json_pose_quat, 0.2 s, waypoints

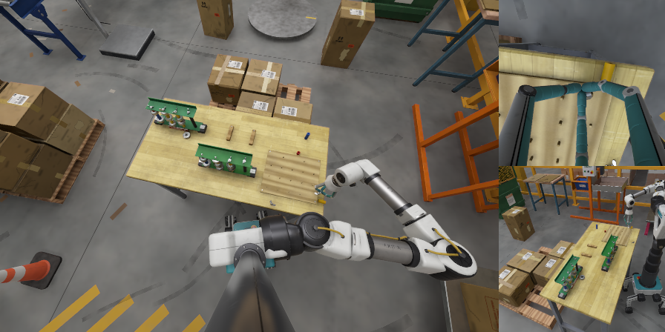R 218 -442 56, 0 0 -100, -73 68 0, 3, tips 0 -8 197, 6 3 198, -8 4 198. Base. Camera 40 -19 1041, 36 -4 -93, -13 -99 -1
{"arm": {"position": [0.218, -0.442, 0.056], "rotation": [0.002, -0.401, 0.916, -0.001], "gripper": 0.003, "thumb": [0.000, -0.008, 0.197], "index": [0.006, 0.003, 0.198], "middle": [-0.008, 0.004, 0.198]}, "base": [0.000, 0.000, 0.000]}

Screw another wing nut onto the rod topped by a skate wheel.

{"arm": {"position": [0.243, -0.405, 0.056], "rotation": [0.002, -0.401, 0.916, 0.000], "gripper": 0.000, "thumb": [0.000, -0.005, 0.197], "index": [0.000, 0.004, 0.197], "middle": [0.002, -0.002, 0.194]}}
